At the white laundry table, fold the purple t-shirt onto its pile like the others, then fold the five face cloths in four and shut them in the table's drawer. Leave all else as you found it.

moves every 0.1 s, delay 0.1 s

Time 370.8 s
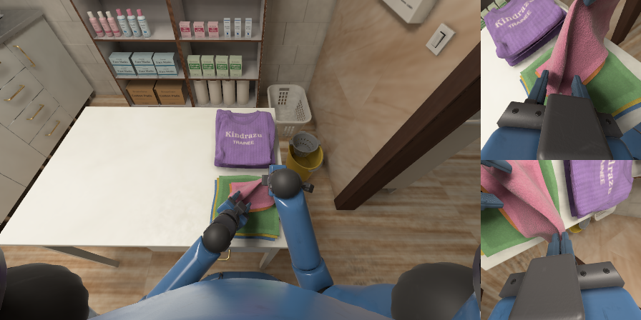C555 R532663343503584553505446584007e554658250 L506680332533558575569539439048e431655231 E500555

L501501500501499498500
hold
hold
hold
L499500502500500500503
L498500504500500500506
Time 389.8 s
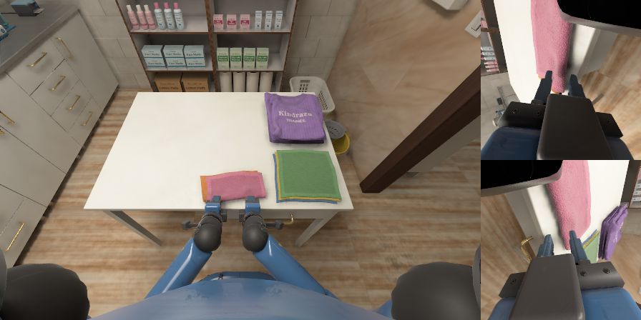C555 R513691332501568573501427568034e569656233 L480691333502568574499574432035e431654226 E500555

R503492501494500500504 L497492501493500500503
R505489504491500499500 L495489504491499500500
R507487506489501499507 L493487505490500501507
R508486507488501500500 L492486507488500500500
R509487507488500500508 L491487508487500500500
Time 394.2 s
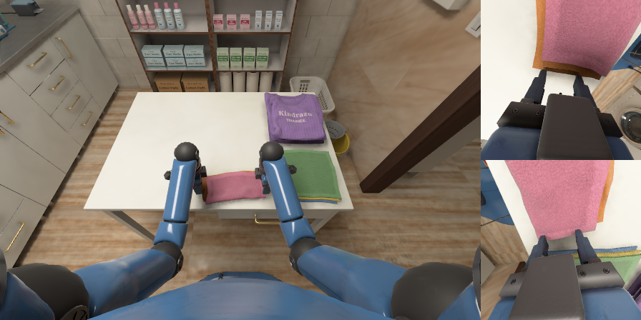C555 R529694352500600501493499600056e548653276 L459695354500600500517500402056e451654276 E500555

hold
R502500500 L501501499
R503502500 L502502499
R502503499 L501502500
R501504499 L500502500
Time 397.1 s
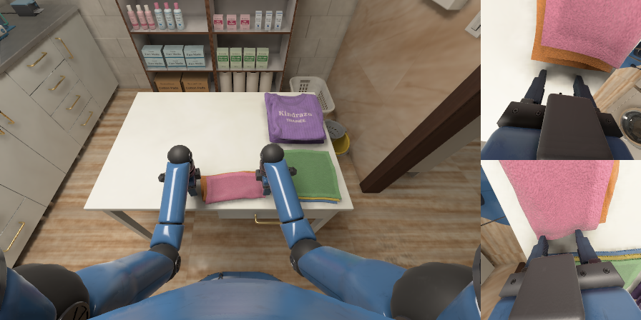C555 R530697352500600500493500600056e548653276 L452699353500600500517500402056e449654274 E500555

hold
hold
R500499500 L501497500
R500496500 L502494500
R500495500 L502492500
R500495500 L503493500
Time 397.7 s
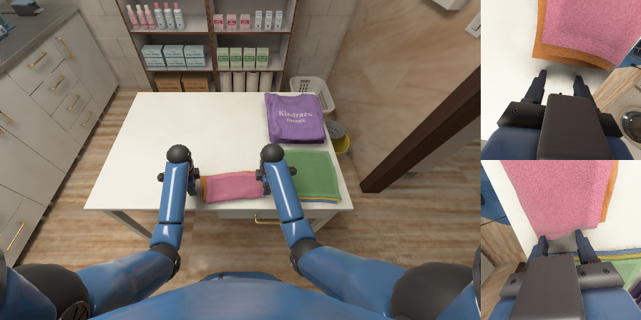C555 R530696352500600500493500600056e548653276 L453697353500600500517500402056e449654275 E500555

R500496500 L506496500
R501498500 L509499500
R502500500 L512500501
R503500500 L513500501
L511500501
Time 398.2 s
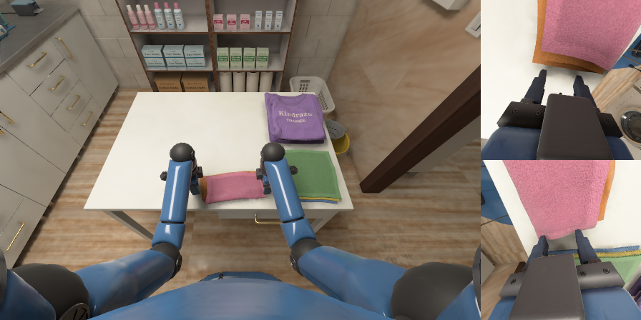C555 R530695352500600501493499600056e548653276 L457696353500600500517500402056e450654275 E500555

R501500500 L509501501
R501501500 L505502500
R501503500 L501503500
R500504499 L500505500
R500505499 L500506500
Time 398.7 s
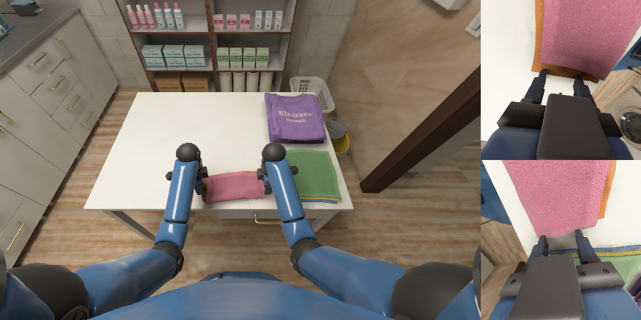C555 R531696352500600501493499600056e549653276 L460697353500600500517500402056e451654275 E500555

R500505500 L500505499
R500504500 L500504500
hold
hold
L500503500
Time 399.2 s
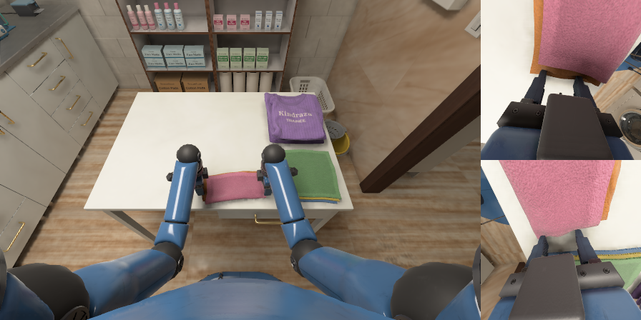C555 R531698352500600501493499600056e549653276 L460698354500600500517500402055e451654276 E500555

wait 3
R500501500
R500502500 L500502500
hold
L499502500
L498502499
L496502499
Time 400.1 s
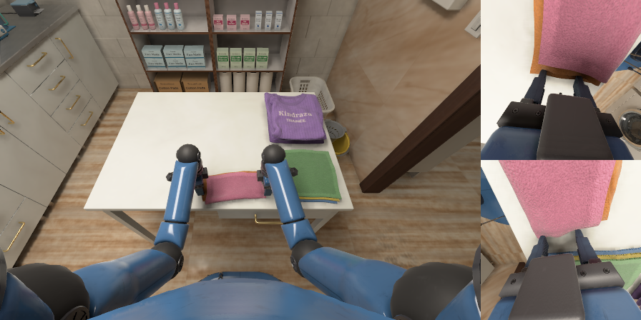C555 R531698352500600501493499600056e549653275 L460698354501600500517500402055e451654275 E500555

L494502500
L493502500
L492502499
L492502499
L492502499
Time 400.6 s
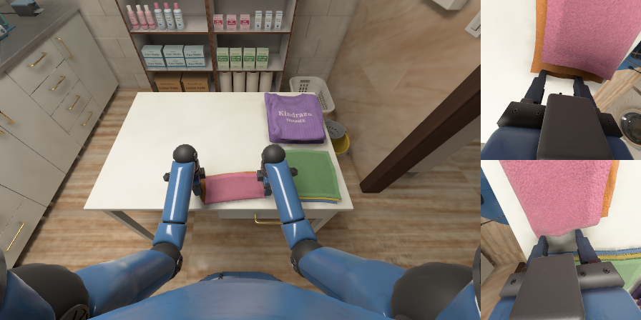C555 R531698352500600501493500600056e549653275 L457698353501600500517500402056e450654275 E500555

L492502499
L493502499
L494502499
hold
L497502500
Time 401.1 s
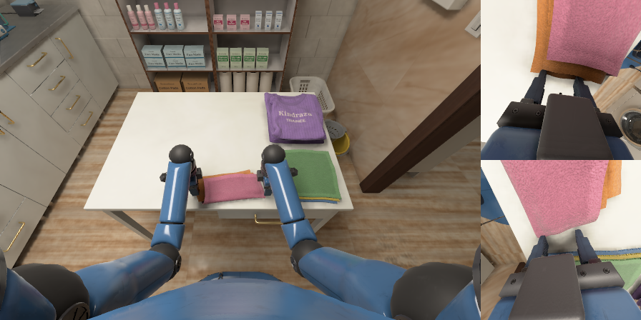C555 R531698352500600501493499600056e549653275 L454698353501600500517500402056e449654275 E500555

hold
hold
hold
R499497501500499500500
R500493501
R500491500500499500500
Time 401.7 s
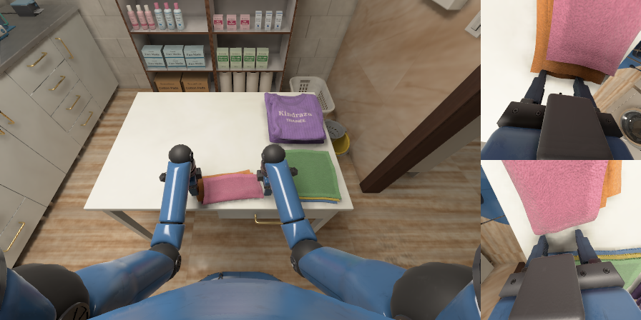C555 R531697352500600501492499600056e549653276 L454698353501600500517500402056e449654275 E500555

R499492500500498500500 L499501499
R496495500500496500500
R493498501500493500500
R490499501500490500500
R488499501500489500500
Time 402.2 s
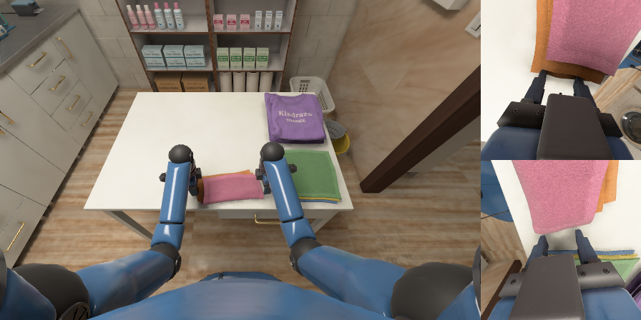C555 R528695352500600501481499598056e548653276 L454698353501600500517500402056e449654275 E500555

R489500500500490500500
R492501500500492500500
R495502500
R498503500
R500506500
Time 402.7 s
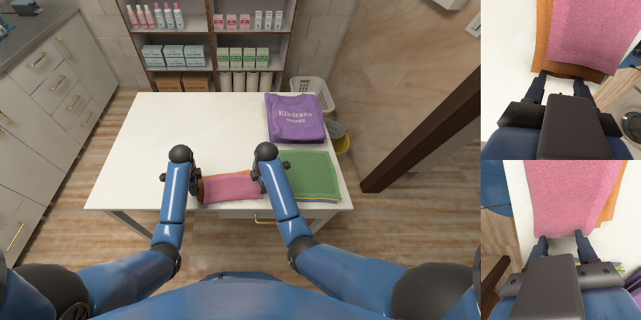C555 R524695353500600501470499595056e546652277 L454698353501600500517500402056e449654275 E500555

R500507500
R500507500
R500505500
R500503500
hold
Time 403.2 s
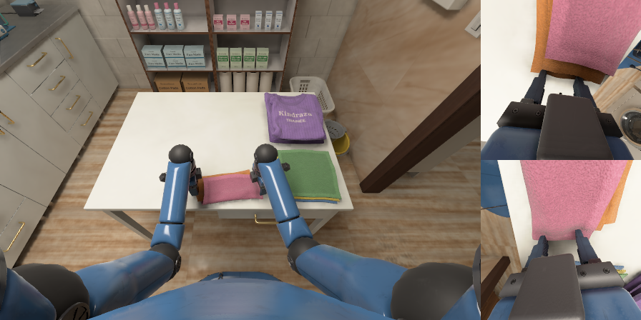C555 R524698353500600501470499596056e547652277 L454698353501600501517500402055e449654275 E500555

hold
L498502500
L497502500
L495501499
L493502499
L492502499
L491501500
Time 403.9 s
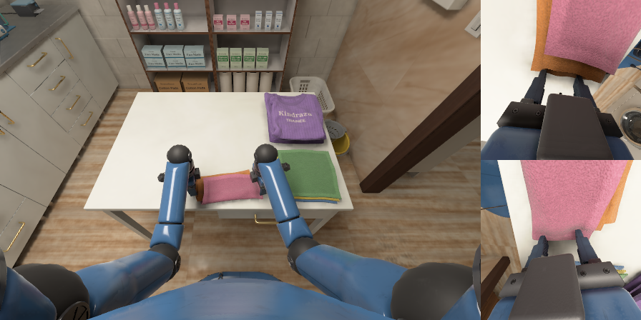C555 R524698353500600501470499596056e547652277 L452698353501600500517500402056e448654274 E500555

L491501500
L492501500
L493500500
L494499500
L495500500
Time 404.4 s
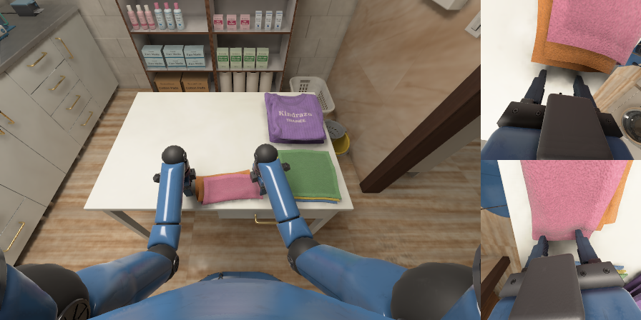C555 R524698353500600501470499596056e547652277 L448699353500600500517500402056e448654274 E500555

L497500500
hold
hold
hold
R500499500 L500497500500501500503
R500496500 L500493500500501500509
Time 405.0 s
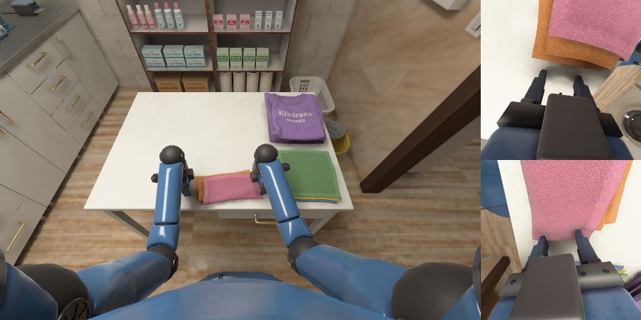C555 R524698353500600501470499596056e547652277 L447698353500600500517500401056e447654274 E500555

R500494500500501500500 L500491500500501500500
R501493500500502500500 L501492499500502500514
R502495500500505500500 L504495499500504500500
R502498499500508500500 L508498499500505500509
R503499499500510500500 L512500500500505500500
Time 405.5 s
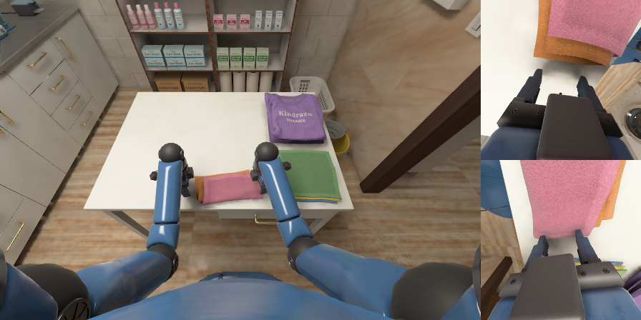C555 R525695353500600501476499597056e547652277 L448695353500600501512500401078e448654274 E500555

R504500500499512500500 L514500500500505500504
R503500500499511500500 L512500500500504500500
R502500500500508500500 L509500500500503500500
R501501500 L505502500500502500500
R500503500 L501504500
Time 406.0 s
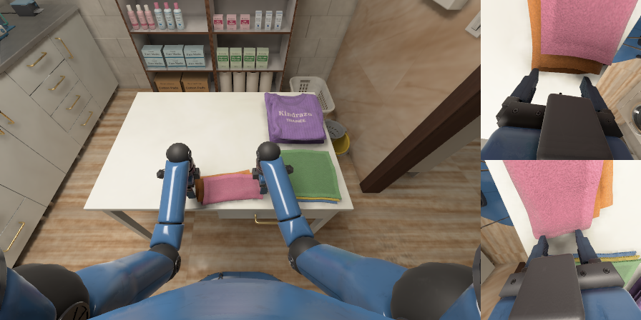C555 R526695352500600500494500600056e547652277 L454695352500600501505501400084e449654274 E500555

R500505500500501500500 L500506499
R500507500 L500508499
R500506499 L500507500
R500504499 L500505500
R500502500
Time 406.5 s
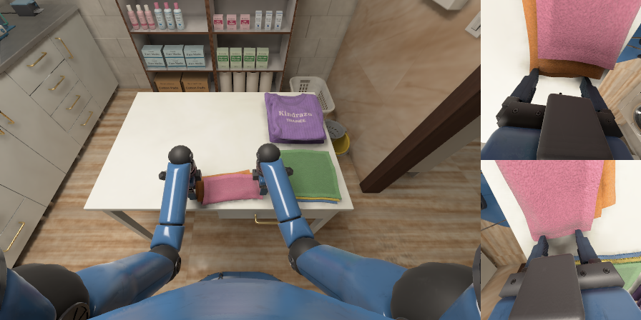C555 R526698352500600500495500600056e547652276 L454698352500600501504501400084e449654274 E500555

L500501500
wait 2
L499501500
L497501500
L495501500
L493501500
